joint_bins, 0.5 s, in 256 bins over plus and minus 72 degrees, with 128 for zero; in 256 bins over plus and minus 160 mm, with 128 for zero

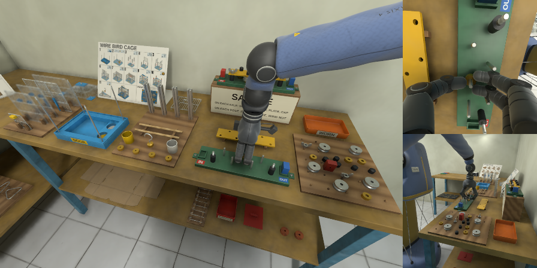R joints 115 16 -113 117 -65 15 5, 614 45 26, 0 1 -100, -100 -9 0, 10, tips 0 -18 158, 15 16 160, -15 15 160. Torso joints 580. Camera 134 27 543, 69 27 -67, 36 -93 0

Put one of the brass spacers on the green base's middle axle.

127 127 126 128 129 126 128 0 128 128 128 128 128 128 128 128 128 128
